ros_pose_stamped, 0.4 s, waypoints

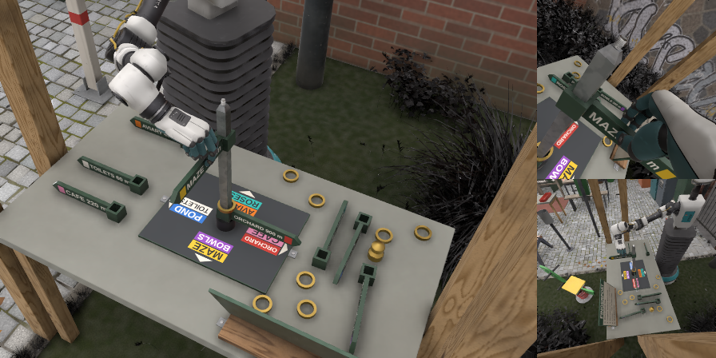R 519 -580 349, 21 9 -97, 90 38 22, 5, tips 19 43 122, 22 65 124, 3 62 128, -10 40 66, -22 39 60. Base. Camera 1158 -1139 1187, -42 53 -73, 75 66 4
pose: {position: {x: 0.5193, y: -0.5797, z: 0.3488}, orientation: {x: 0.549, y: 0.828, z: 0.093, w: 0.063}}
gripper: {position: 0.0052}
thumb: {thumb_x: 0.0187, thumb_y: 0.0431, thumb_z: 0.1220}
index: {index_x: 0.0223, index_y: 0.0647, index_z: 0.1243}
middle: {middle_x: 0.0034, middle_y: 0.0619, middle_z: 0.1282}
ring: {ring_x: -0.0098, ring_y: 0.0403, ring_z: 0.0658}
little: {little_x: -0.0216, little_y: 0.0394, little_z: 0.0599}
base: {forward: 0.0000, left: 0.0000, turn_left: 0.000}

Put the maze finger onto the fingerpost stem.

pose: {position: {x: 0.5192, y: -0.5775, z: 0.1884}, orientation: {x: 0.548, y: 0.829, z: 0.093, w: 0.064}}
gripper: {position: 0.0000}
thumb: {thumb_x: 0.0207, thumb_y: 0.0688, thumb_z: 0.1078}
index: {index_x: 0.0211, index_y: 0.0488, index_z: 0.1185}
middle: {middle_x: 0.0038, middle_y: 0.0516, middle_z: 0.1235}
ring: {ring_x: -0.0107, ring_y: 0.0403, ring_z: 0.0663}
little: {little_x: -0.0211, little_y: 0.0391, little_z: 0.0594}
base: {forward: -0.0002, left: 0.0000, turn_left: -0.001}
